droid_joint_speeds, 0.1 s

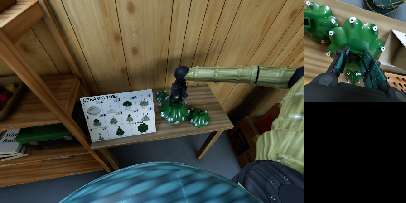R joints 84 67 77 113 82 73 59, 638 -367 151, 0 3 -100, 21 98 3, 39. Torso joints 742. Base. Head -19 49. Camera 123 -25 847, 62 -21 -76, -32 -95 0

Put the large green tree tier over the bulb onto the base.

[0.00, 0.00, 0.00, 0.00, 0.00, 0.00, 0.00, 0.74, 0.000, 0.000, 0.000, 0.00, 0.00, 0.00]
